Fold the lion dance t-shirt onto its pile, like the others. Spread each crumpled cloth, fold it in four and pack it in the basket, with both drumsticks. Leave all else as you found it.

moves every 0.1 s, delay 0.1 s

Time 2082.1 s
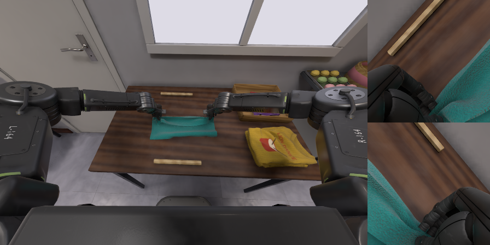C554 R536638355502599487486513598005t514531604i518548605m504549605r490544603l477544592e594559297 L465638356499599487485487402004t514471604i517453606m504455605r489460603l477460592e406557300 E500554

hold
hold
hold
hold
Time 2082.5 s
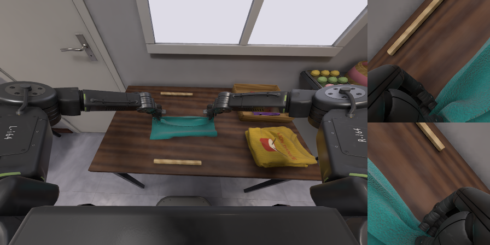C554 R536638355502599487486514598005t514531604i518548605m504549605r490544603l477544592e593558298 L465638355499599487485487402004t514471604i517453606m504455605r489460603l477460592e406556300 E500554

R500496502 L500496502
R500493506501500500500 L500493506
R500489510502501500500 L499489510502500501500
R500487513503501500500 L499486513503500501500
R500484515505501501500 L499484516504500501500
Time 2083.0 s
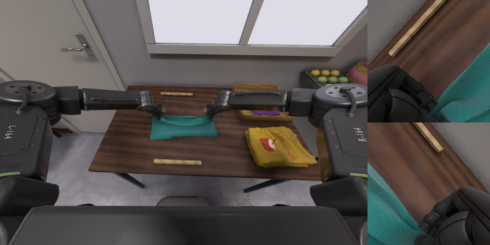C554 R536637357502599487486513598005t514531604i518548605m504549605r490544603l477544592e593557298 L465637357499599487485487402004t514471604i517453606m504455605r489460603l477460592e407556300 E500554

R500483517506500501500 L499483517505500500500
R500481518507500501500 L499482518507500499500
R501481518508500501500 L499481518508500499500
R501483518508500501500i499488496 L500482518508500499500
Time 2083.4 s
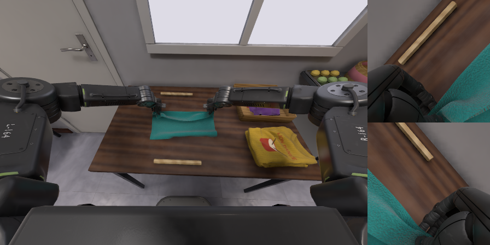C554 R536632362501600492487508599005t514531604i518548605m504549605r490544603l477544592e593556298 L465632362498600491485491401004t514471604i517453606m504455605r489460603l477460592e407554301 E500554

R501485517508500501500 L500484518508500499500
R500489516507500501500 L500488516507500499500e504497503
R500491514506500501500m500493497r500498499l500499500e494498504 L500492514506500499500m500507497
Re497498502 L499495510i500515494
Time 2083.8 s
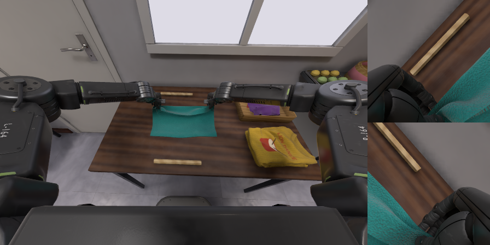C554 R536627368500600500487500599005t514531604i518548606m504549605r490544603l477544592e593555298 L465627368500600499485499401004t514471604i517453606m504455605r489460603l477460592e407553301 E500554

L500497505
Lt501478491
L500498500501500500500
hold
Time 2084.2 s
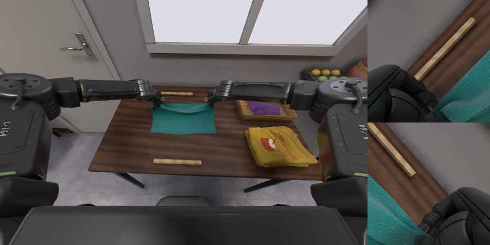C554 R536625370500600503487497599005t514531604i519548606m504549605r489543603l477543592e592554299 L465626371500600502485502401004t514471604i519453606m503455606r489460603l477460592e408552301 E500554

hold
R500503498499500500500 L500502497500500500500
R499506497 L500506495499500500500
R499510495497500499500 L500510493498500500500
R499512493497500499500 L500512492497500500500
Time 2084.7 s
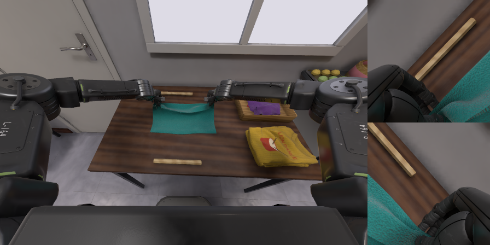C554 R536626370500600503487497599005t514531604i519548606m504549605r489543603l477543592e592554299 L465626371500600503485503401004t514471604i519453606m503455606r489460603l477460592e408552301 E500554

R500514490495500499500 L500514490496500500500
R500514488495500499500 L500514488495500501500
R500515486494500499500 L500515486494500501500
R500514485493500499500 L500514485493500501500
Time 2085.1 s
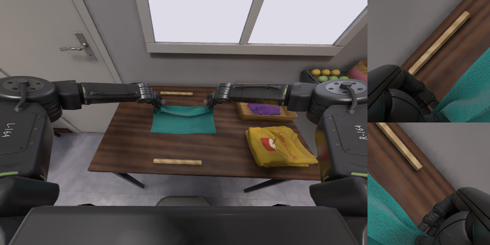C554 R536630368501600499487501599005t514531604i519548606m504549605r489543603l477543592e591555299 L465630368500600499485499401004t514471604i519453606m503455606r489460603l477460592e408554301 E500554

R500513484493500499500m500493497 L500514484493500501500
R500512483493500499500 L500512483493500501500
R500510483494500499500t501520492 L500511483494500501500e502501501
R500509484495500500500 L500509483495500501500e502500501
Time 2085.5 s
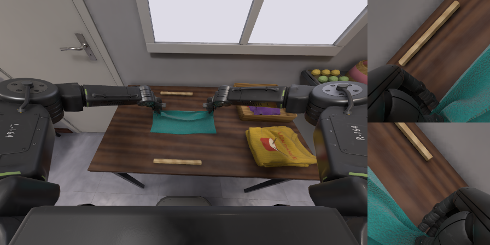C554 R536634364501600493487508599005t514531604i518548606m503548605r489543603l477543592e591557299 L465634364499600493486493401004t514471605i519453606m503455606r489460603l477460592e408555301 E500554

R500507485496500500500i498488495 L500507485496500500500
R500506487 L500505487497500500500
R500504490t502521491 L500503491
hold
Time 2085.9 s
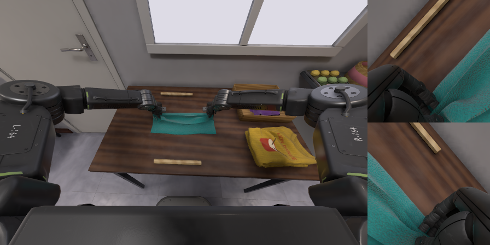C554 R536638359502599487487513598005t513531604i517548606m503548605r489543603l477543592e592558299 L465638359498599487486487402004t514471605i519453606m503455606r489460603l477460592e408556301 E500554

R500500497499500500500
hold
hold
hold
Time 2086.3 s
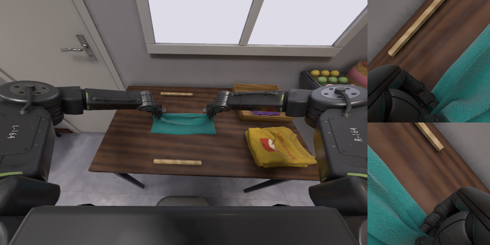C554 R536639358502599486487514598005t513531604i517548606m503548605r489543603l477543592e592558298 L465639358498599486486486402004t514471605i519453606m503455606r489460603l477460592e408557301 E500554

R500500498501500500500 L499500498
R500501497 L499501497501500500500
R500502496502500500500 L499502496502500500500
R500502495503500500500 L499502495503500500500
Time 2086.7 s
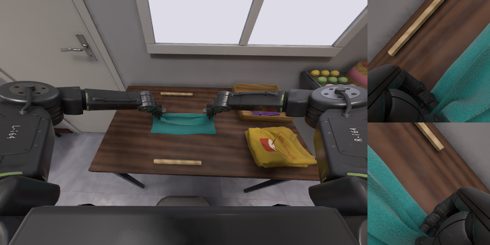C554 R536639357502599487487514598005t513531604i517548606m503548605r489543603l477543592e592558298 L465639358498599487486487402004t514471605i519453606m503455606r489460603l477460592e408557301 E500554

R500502494503500500500 L499502494503500500500
R500502494503500500500 L499502494503500500500
R500502495503500500500 L499502494
R500502495 L499502496502500500500
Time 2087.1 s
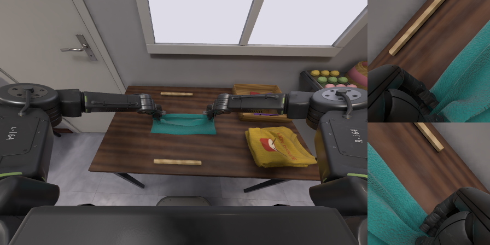C554 R536640356502599489487511599005t513531604i517548606m503548605r489543603l477543592e593559298 L465640357498599489486489402004t514471605i519453606m503455606r489460603l477460592e406558300 E500554

hold
hold
hold
hold
R501500498 L499500497i497514495
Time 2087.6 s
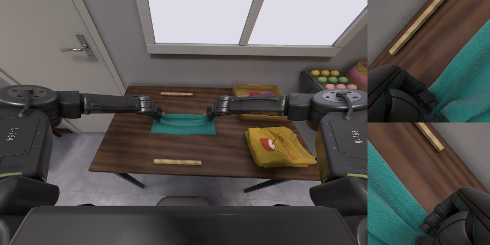C554 R536640355502600491487509599005t513531604i517548606m503548605r489543603l477543592e594560297 L464640356498600491486491401004t514471605i519453606m503455606r489460603l477460592e406558299 E500554

R501500496t501511496i501496498m500500499r499505501l498506502 L499500496t500487496i498505498m500499499r499494501l497494501
R501500495t500492500i501511500m500512500r499518501l498516502 L499500494t499506500i499489500m500489500r499483502l496481502
R501499494t500479500i501517500m500520500r499526500l500525500 L499499494t499519500i500479499m500479500r500472500l499471500
R501499494t499475501i500520500r500521499l501521499 L499499494t499523500m500482500r500479499
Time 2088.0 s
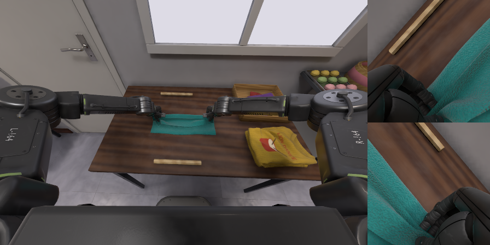C554 R536641355502600491487509599013t513529604i518554606m503555605r488554604l475554594e594560297 L464641355498600491486491401012t514473604i518448606m503449606r488449604l474448594e405558299 E500554

R501499494t500483500i500515499m500512499r501511499 L500499494t499517500i500485499m500486500r501489498l503486498
R501499494i500507500m500505500r501505499l501507499 L500499494t500507499m500492499r501493498l502494499
R501499494i500502500l501503499 L500499494t500501500i500497500r501495499l501497499
R500500494 L499500494m500498500
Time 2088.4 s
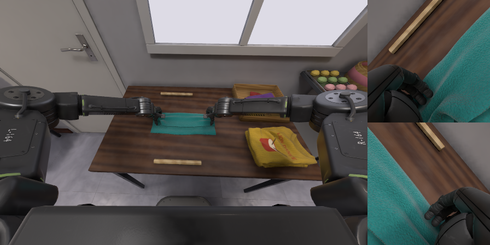C554 R536641353502600491487509599050t513508604i518571605m503570605r489570603l476571592e595560296 L464641354498600491486491401049t513492605i517430605m503431605r489432602l476429592e404559299 E500554

R500500494 L499500494r500499500
R500500494 L499500494
R501499495 L499499494
R501499494 L499499494
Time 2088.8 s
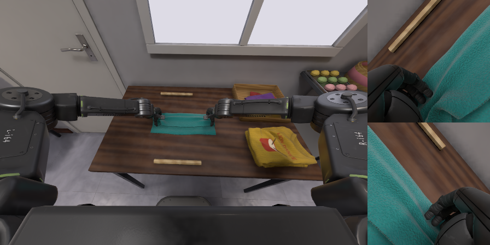C554 R536641352502600491487509599051t513508604i518571606m503571606r489571602l477572592e596560296 L464641352498600491486491401050t513492605i517429605m503429605r490429602l477427592e403559298 E500554

R501499494 L499499494
R501499494 L500499494
R501500494 L500500494
hold
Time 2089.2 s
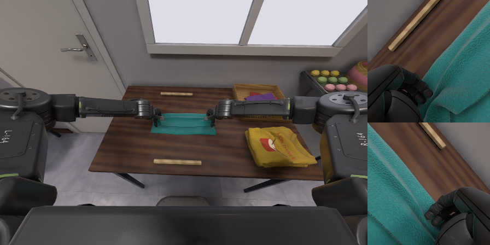C554 R537641350502600491487509599051t513508604i518571606m503571606r489571602l477572592e597560295 L464641350498600491486491401050t513492605i517429605m503429605r490429602l477427592e403559297 E500554

R500500497
hold
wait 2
R500496498 L500496499
R500492498e500494501 L500492498
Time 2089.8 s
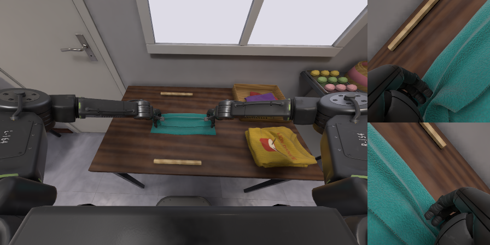C554 R537641350502600491487509599051t513508604i518571606m503571606r489571602l477572592e597561295 L463641350498600491486491401050t513492605i517429605m503429605r490429602l477427592e402559297 E500554

R500489498e501492500 L500489498e498493500
R500488498e502492500 L500488497e498490499
R500488497e501493500 L500488497
R500488497 L500488497
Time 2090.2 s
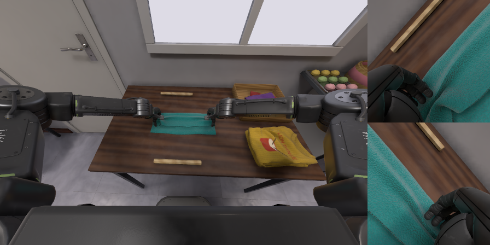C554 R537637349502600491487509599051t513508604i518571606m503571606r489571602l477572592e598558295 L463637349498600491486491401050t513492605i517429605m503429605r490429602l477427592e402557297 E500554

R500488497 L500488497
R500488497 L500488497
R500487498 L500488497
R500487498 L500487498
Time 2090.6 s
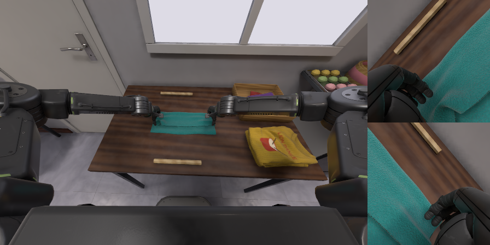C554 R537634349502600491487509599051t513508604i518571605m503571606r489571602l477572592e599556294 L463634349498600491486491401050t513492605i517429605m503429605r490429602l477427592e401554296 E500554

R500488497 L500487498
R500489497 L500488498
R500491498 L500491498
hold
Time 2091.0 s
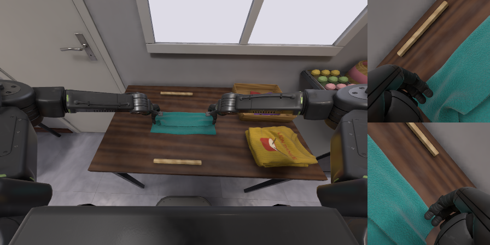C554 R537630348502600491487509599051t513508604i518571605m503571606r489571602l477572592e599554294 L463630348498600491486491401050t513492605i517429605m503429605r490429602l477427592e400552296 E500554

R500497499
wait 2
R498502497502501501500t500498500i500502500m500503500r500502500l500503500 L502502498502499499500t500503500i500497500m500497500r500497500l500497500
R496504496503502501500t500494500i500506500m500506500r500506500l500504500 L505504496503497499500t500506500i500494500m500494500r500494500l500495499
R493507494504504501500t500495500i500505500 L508507494504496499500
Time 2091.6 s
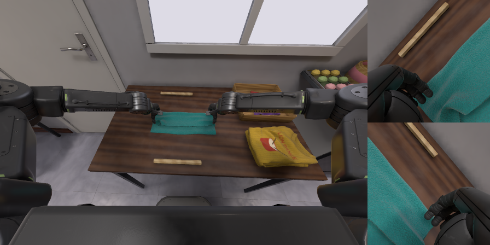C554 R537629348502600491487509599052t513507604i518571606m503571606r489572602l477574592e600554293 L463629348498600491486491401051t513492605i517429605m503429605r490428602l477426592e400552296 E500554

R491509493505505501500l500503499 L510509493505495500500l500498499
R490511491506506500500l500502499 L511511492506494500500
R489512490507506501500 L512512492507494500500
R489512490507506501500 L513512492507494499500
